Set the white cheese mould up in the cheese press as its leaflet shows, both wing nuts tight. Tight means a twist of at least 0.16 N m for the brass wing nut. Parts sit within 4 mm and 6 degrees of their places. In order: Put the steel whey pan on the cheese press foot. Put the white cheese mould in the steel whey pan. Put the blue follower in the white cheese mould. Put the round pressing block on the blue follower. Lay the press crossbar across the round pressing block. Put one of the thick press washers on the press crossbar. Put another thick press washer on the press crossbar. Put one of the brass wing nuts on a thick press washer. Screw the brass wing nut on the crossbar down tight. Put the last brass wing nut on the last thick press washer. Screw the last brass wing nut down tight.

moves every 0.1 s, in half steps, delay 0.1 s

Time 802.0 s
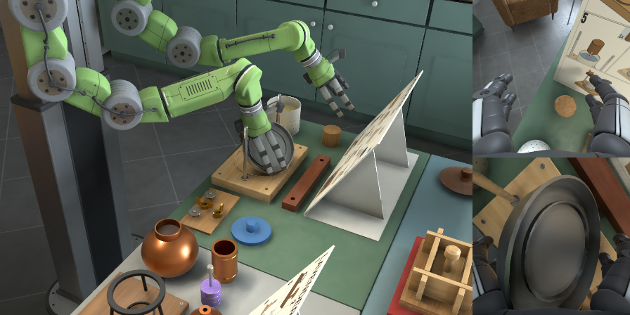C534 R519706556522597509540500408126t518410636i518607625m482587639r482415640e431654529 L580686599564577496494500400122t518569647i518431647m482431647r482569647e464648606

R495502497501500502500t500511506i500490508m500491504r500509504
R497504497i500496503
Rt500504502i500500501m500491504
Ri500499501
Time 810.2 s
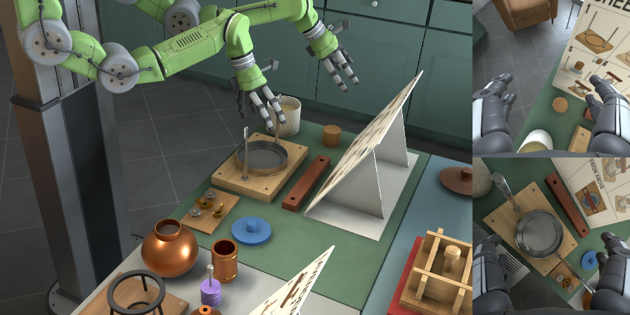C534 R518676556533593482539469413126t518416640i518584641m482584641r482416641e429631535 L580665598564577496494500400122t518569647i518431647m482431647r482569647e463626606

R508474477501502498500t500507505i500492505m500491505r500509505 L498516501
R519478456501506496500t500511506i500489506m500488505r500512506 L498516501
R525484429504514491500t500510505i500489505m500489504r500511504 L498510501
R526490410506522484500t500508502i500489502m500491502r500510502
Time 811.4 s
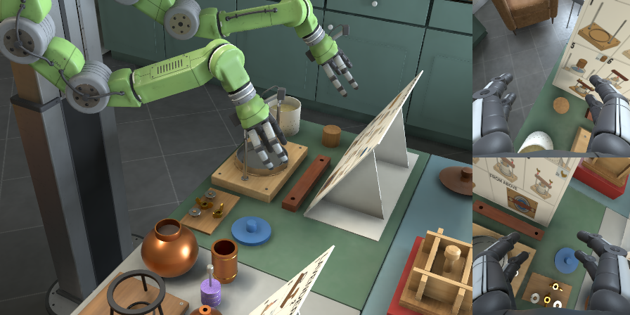C534 R523675505552583480488484402084t518446647i518546647m482545647r482455647e414638520 L581668599564577496494500400122t518569647i518431647m482431647r482569647e463627606

R457522414513524480500t500509499i500488500m500488500r500512500
R451524422513524480500t500510500i500488500m500488500r500512500
R451528432510518485500t500510500i500488500m500489500r500511500
R457532445507512488500t500510500i500495500m500495500r500505500
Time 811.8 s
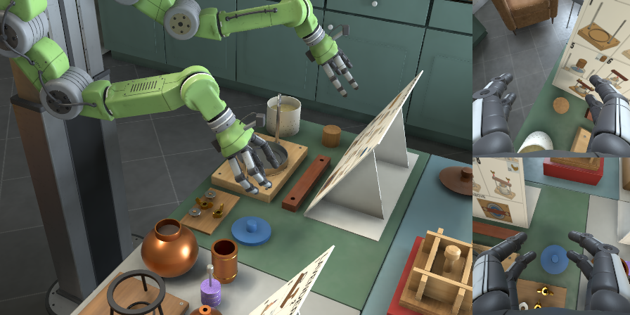C534 R513681486560577480470498405054t518460647i518530647m482530647r482470647e402641519 L580668598564577496494500400122t518569647i518431647m482431647r482569647e463627606

R471530466504508493500t500512500i500495500m500496500r500504500
R481526482t500512500
R492514494t500502499i500493498m500493498r500508498
R496504499t500501500i500499500m500499500r500501500
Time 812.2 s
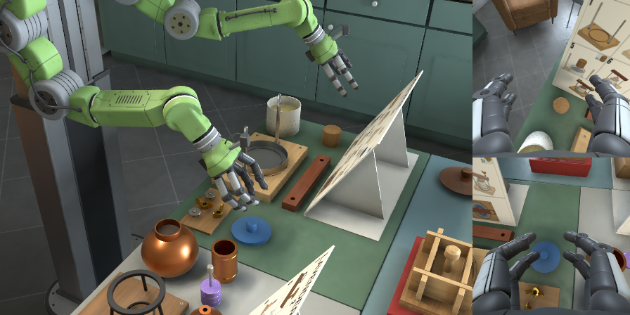C534 R510686483561576480468500405040t518471646i518526646m482526647r482474647e398641520 L581668598564577496494500400122t518569647i518431647m482431647r482569647e463627606

Rt500502500i500501500
hold
R498498501t500503500m500501500r500499500 B499500500
B490500500
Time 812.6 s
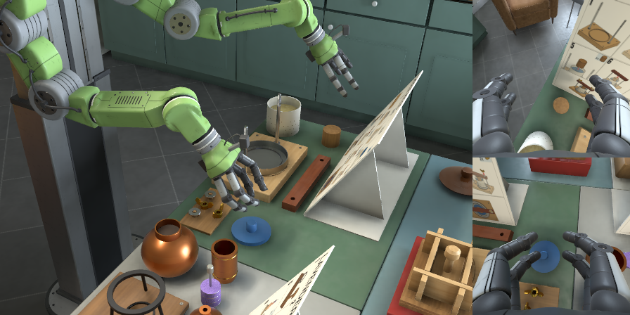C534 R509686483561576479468500405038t518472646i518527646m482527647r482473647e398641520 L580668598564577496494500400122t518569647i518431647m482431647r482569647e463627606

B476500500
B463500500
B460500500
B467500500
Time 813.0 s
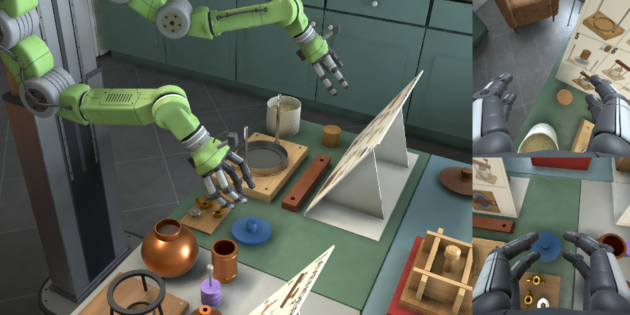C534 R498686489561576479468500405038t518473646i518527646m482527647r482473647e386641527 L569668605564577496494500400122t518569647i518431647m482431647r482569647e451627612

B483500500
hold
hold
hold
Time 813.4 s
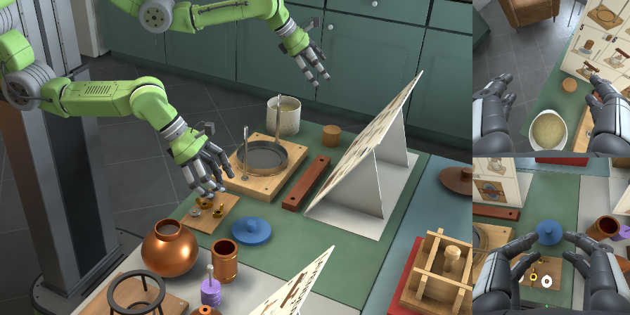C534 R494685492561576479468500405038t518473646i518527646m482527647r482473647e383642529 L565668607564576496494500400122t518569647i518431647m482431647r482569647e449627614

hold
hold
hold
hold
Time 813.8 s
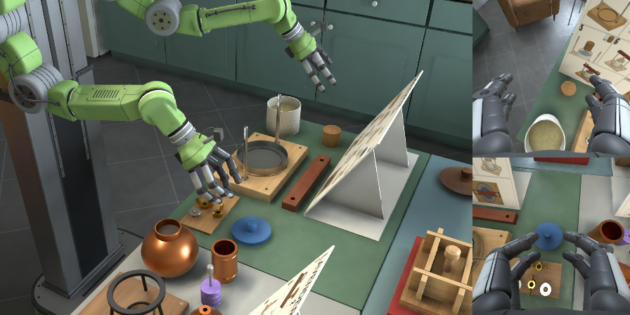C534 R494685491561576479468500405038t518473646i518527646m482527647r482473647e382641529 L565668607564577496494500400122t518569647i518431647m482431647r482569647e448627614

hold
hold
hold
R500500500 L500500500 B507500500
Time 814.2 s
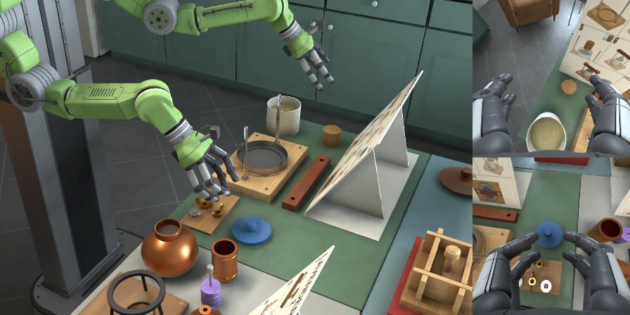C534 R495686491561576479468500405038t518473646i518527646m482527647r482473647e383641529 L566668607564577496494500400122t518569647i518431647m482431647r482569647e448627614

B520499500
R496498501 B532499500
L505504495 B539499499
B538499499
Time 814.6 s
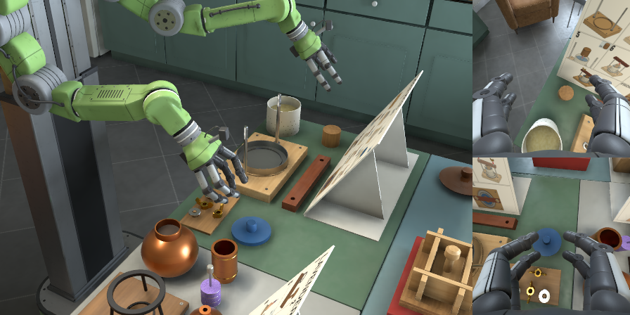C534 R503685486561576479468500405038t518473646i518527646m482527647r482473647e393641523 L574667602565576496494500400122t518569647i518431647m482431647r482569647e458627608

B531498499
B516499500
hold
hold
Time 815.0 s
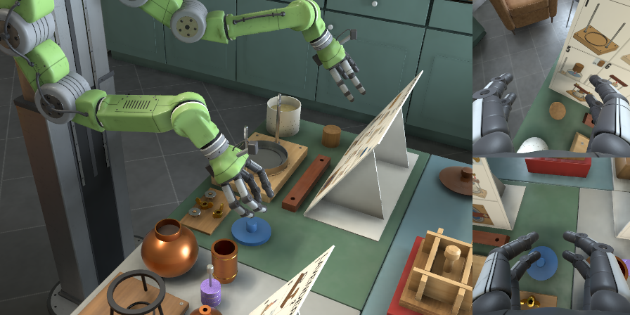C534 R513687480561577479468500405038t518473646i518527646m482527647r482473647e399641519 L584669595564577496494501400122t518569647i518431647m482431647r482569647e465627604

hold
hold
hold
hold
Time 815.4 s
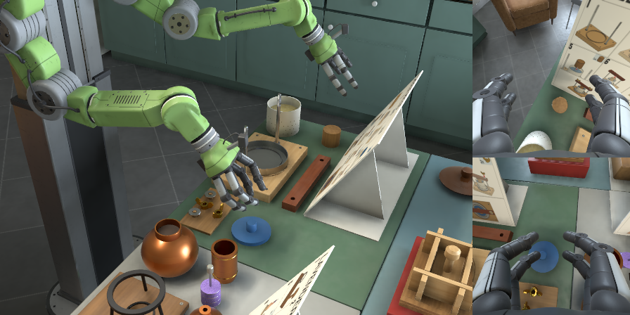C534 R510685482561576479468500405038t518473646i518527646m482527647r482473647e399641519 L581668597564576496494500400122t518569647i518431647m482431647r482569647e465627604

hold
hold
hold
hold
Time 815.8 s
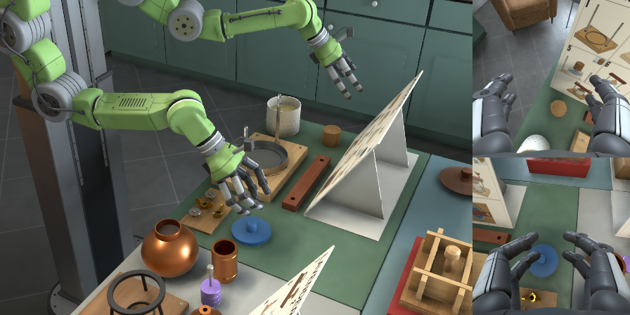C534 R511686481561576479468500405038t518473646i518527646m482527647r482473647e399641519 L582668596564577496494500400122t518569647i518431647m482431647r482569647e465627604

R498498501 L498498501 B495496500
B486487500
B477478500
B475475500
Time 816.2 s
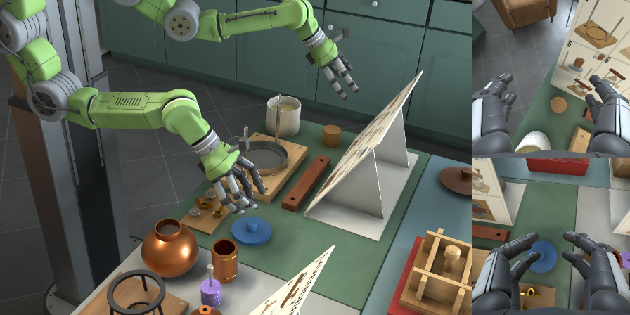C534 R504686479561577479468500405038t518473646i518527646m482527647r482473647e392641517 L575669594564577496494500400122t518569647i518431647m482431647r482569647e458627602

B480481500
B490491500
hold
R522506507
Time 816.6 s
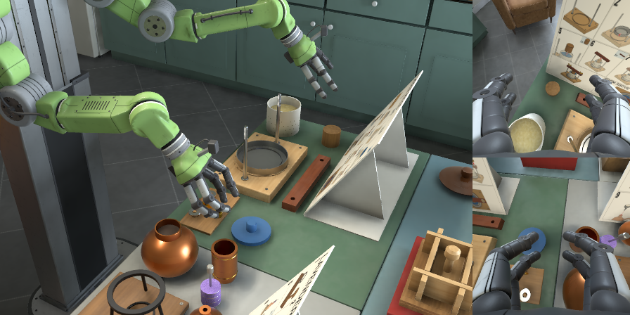C534 R494685477562576479467501405038t518473646i518527646m482527647r482473647e385641515 L565666592565576496494501400122t518569647i518431647m482431647r482569647e451627600

hold
hold
hold
hold
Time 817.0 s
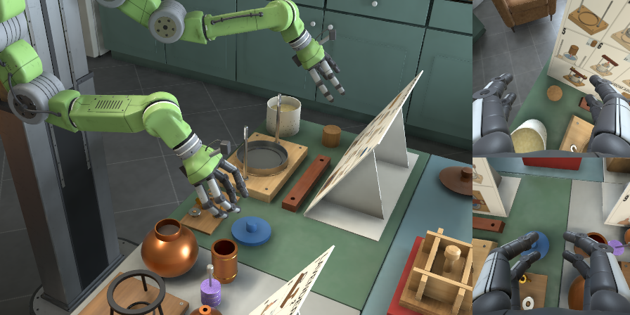C534 R498686478561577479468500405038t518473646i518527646m482527647r482473647e386641515 L569669593564577496494500400122t518569647i518431647m482431647r482569647e451627600

hold
hold
hold
R504490501 L504512501
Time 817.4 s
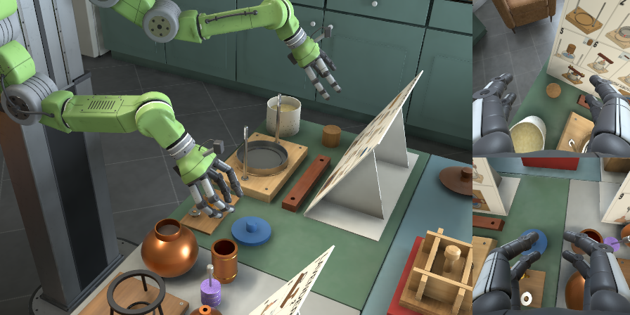C534 R497686477561576479468500405038t518473646i518527646m482527647r482473647e386641515 L568668593564577496494500400122t518569647i518431647m482431647r482569647e451627600

R501474502 L498520501
R496450501 L494530500
R494430500 L491538498
R494416500 L493534498
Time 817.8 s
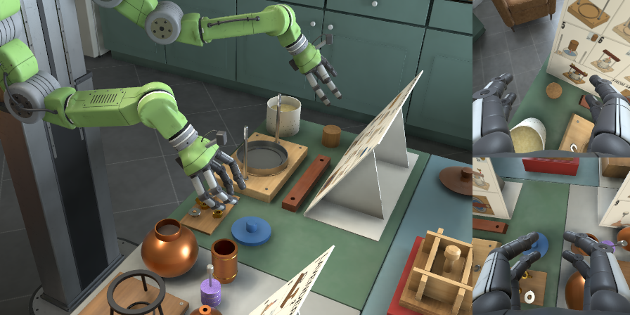C534 R497676477561576479468500405038t518473646i518527646m482527647r482473647e386640515 L568675593564577496494500400122t518569647i518431647m482431647r482569647e451629600

R498414501 L498524499
R500426500501500502500 L500512500
R501446498
R499474498 L498498501
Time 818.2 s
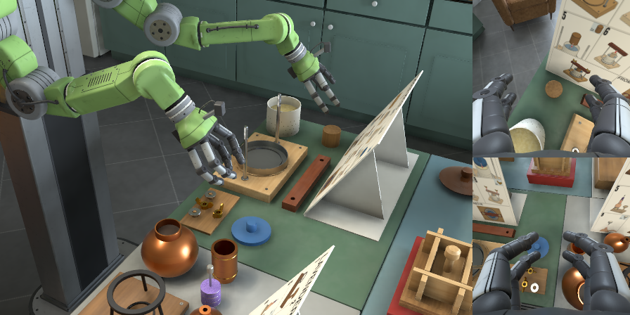C534 R497661477561577479468500405038t518473646i518527646m482527647r482473647e389637514 L568678592564577496494500400122t518569647i518431647m482431647r482569647e451630600

R496494499
R496502499
hold
hold
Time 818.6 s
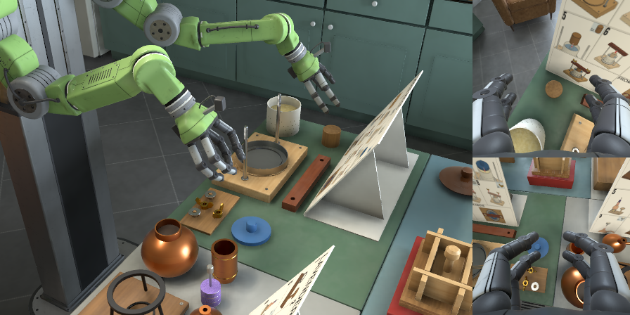C534 R497660477561577479468500405038t518473646i518527646m482527647r482473647e390637514 L568678592564577496494500400122t518569647i518431647m482431647r482569647e451630600

hold
R498504501 L498504501
R498516501e502520499 L498516501e502518499
R496532501e502538499 L498530501e502534499
R496538501e502544499 L498538499e502542499
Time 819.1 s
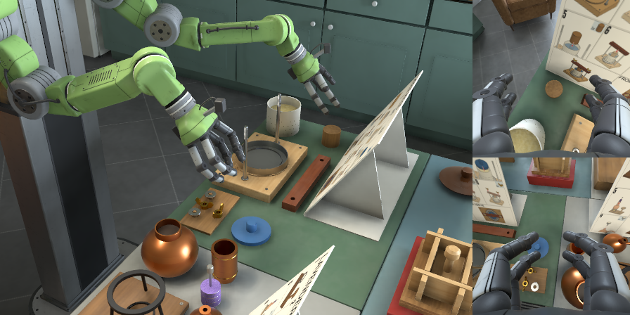C534 R497663477561577479468500405038t518473646i518527646m482527647r482473647e390641514 L568681593564577496494500400122t518569647i518431647m482431647r482569647e451633600

R498530501e502534499 L498530499e502534499
R498518501e502518499 L498518501e502520499
R498504501
hold
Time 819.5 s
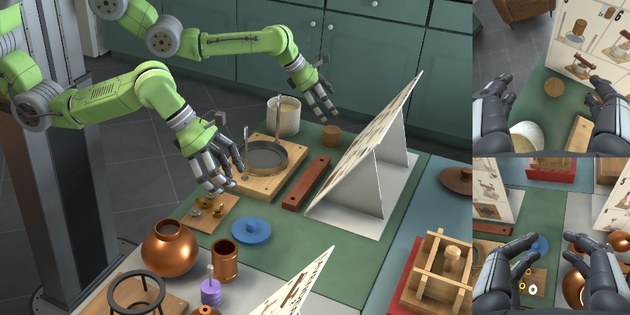C534 R497669477561577479468500405038t518473646i518527646m482527647r482473647e390645514 L568687592564577496494500400122t518569647i518431647m482431647r482569647e451638600

hold
hold
hold
R498492499e502494499 L498492501e502494499
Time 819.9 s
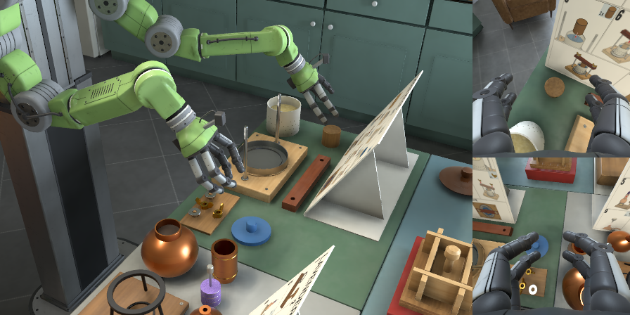C534 R497669477561577479468500405038t518473646i518527646m482527647r482473647e390645514 L568687592564577496494500400122t518569647i518431647m482431647r482569647e451638600

R498478499e502480499 L498476501e502478499
R498464501e502464499 L498462501e502464499
R498460501e500458500 L498458499e502458499
R496466501e500464500 L496466499e502466499
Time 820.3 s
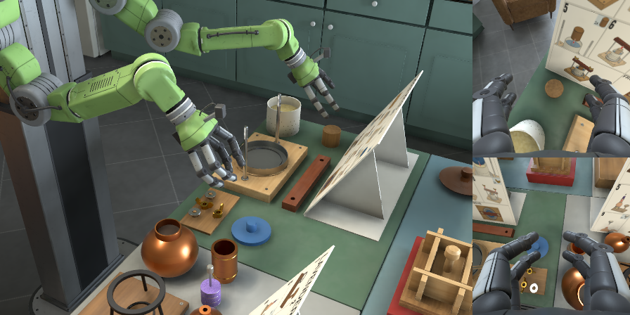C534 R497661477561577479468500405038t518473646i518527646m482527647r482473647e390639514 L568679592564577496494500400122t518569647i518431647m482431647r482569647e451631600

R498482501 L498482501e502482499
L498494501
hold
hold
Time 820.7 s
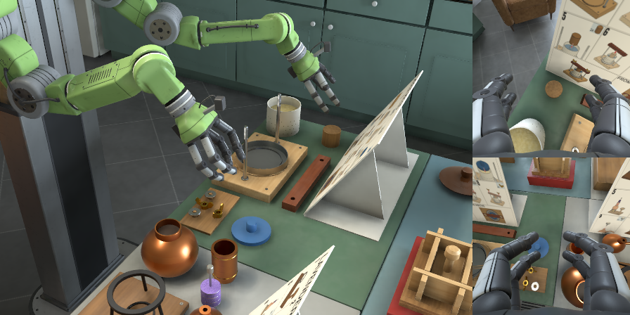C534 R497660477561577479468500405038t518473646i518527646m482527647r482473647e390637514 L568678592564577496494500400122t518569647i518431647m482431647r482569647e451629600

hold
hold
B499505500
B497516500
B496529500
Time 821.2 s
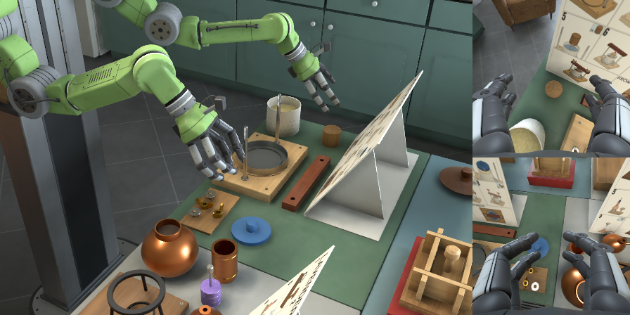C534 R497660478561577480468500405038t518473646i518527646m482527647r482473647e391637516 L568678593564577496494500400122t518569647i518431647m482431647r482569647e451629603

B494540500
B493548500
B492553500
B493553501
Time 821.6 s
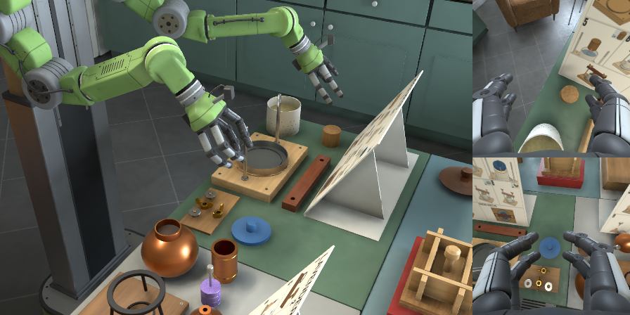C534 R505660499561577479468500405038t518473646i518527646m482527647r482473647e398637535 L576678614564577496494500400122t518569647i518431647m482431647r482569647e458629621

B493550501
R494500493500500500500 B494543500
B495533500
R494500491 B497521500
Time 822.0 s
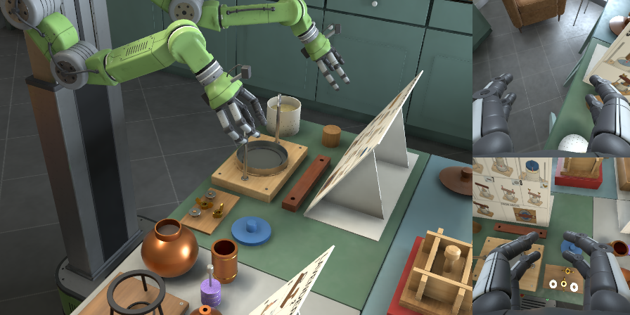C534 R511660516560577479468499405038t518473646i518527646m482527647r482473647e404637552 L582678631564577496494500400122t518569647i518431647m482431647r482569647e465629639

hold
hold
hold
L498498499500500500500
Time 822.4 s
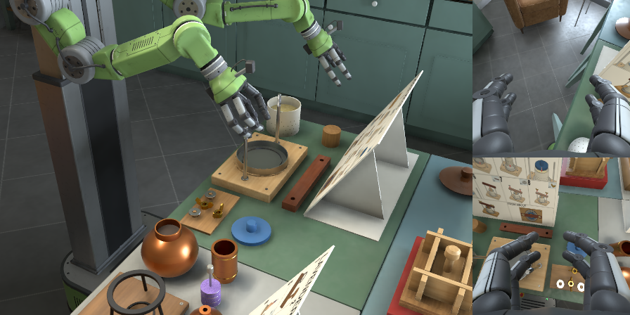C534 R512660518561577479468500405038t518473646i518527646m482527647r482473647e405637554 L583678633564577496494500400122t518569647i518431647m482431647r482569647e466629641

hold
hold
hold
hold
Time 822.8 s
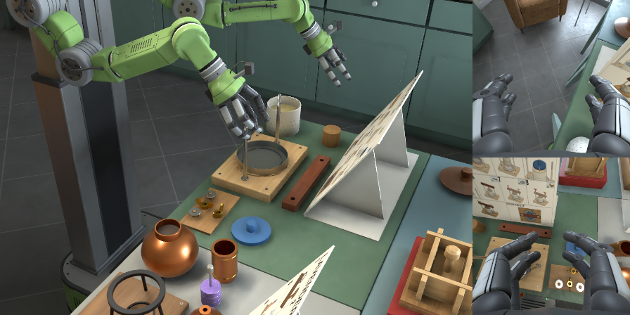C534 R512660518561577479468500405038t518473646i518527646m482527647r482473647e405637554 L583678633564577496494500400122t518569647i518431647m482431647r482569647e466629641

hold
hold
R497510490 L493498487
R497522482 L489500474
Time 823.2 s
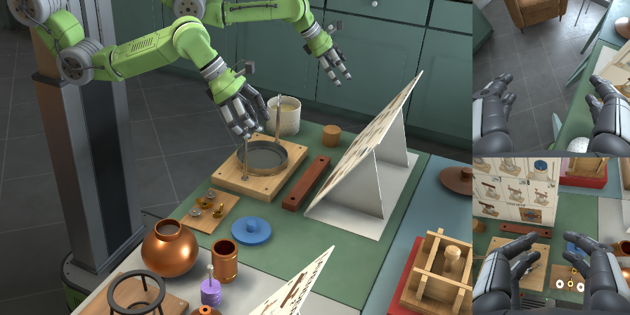C534 R512660518561577479468500405038t518473646i518527646m482527647r482473647e405637554 L583678633564577496494500400122t518569647i518431647m482431647r482569647e466629641

R497544466500498500500 L478504456501498502500
R498562451500496500500 L465508439
R495574441499494498500 L453510432501496504500
R494580437499494498500 L445510434500496506500
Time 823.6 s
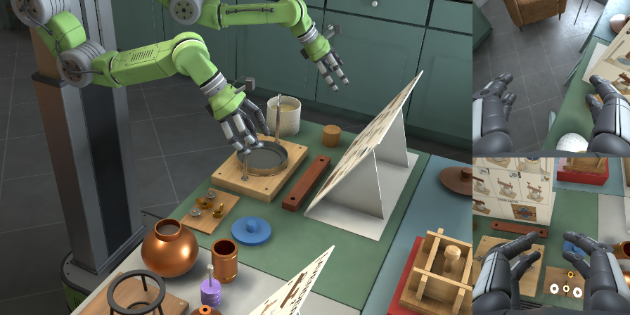C534 R513671510561577481470500405038t518473646i518527646m482527647r482473647e406639553 L578679623563578497495500400122t518569647i518431647m482431647r482569647e462629639

R495584435499494498500 L440510443499496504500
R498582436500494500500 L434510455499496504500
R497576441500494500500 L431510466500498506500
R496570447499496498500 L427510476500498506500
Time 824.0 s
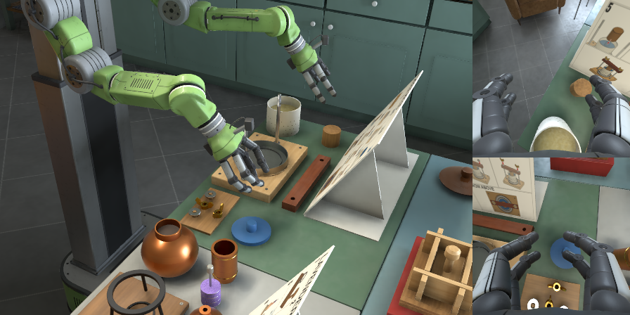C534 R512689496562577484475501403038t518473646i518527646m482527647r482473647e411641549 L565682611560580499498500400122t518569647i518431647m482431647r482569647e454629640

R496552460498498499500 L422512485499496504500
R496530476 L418512495499496504500
R497512490 L417510505502496506500
L421508514
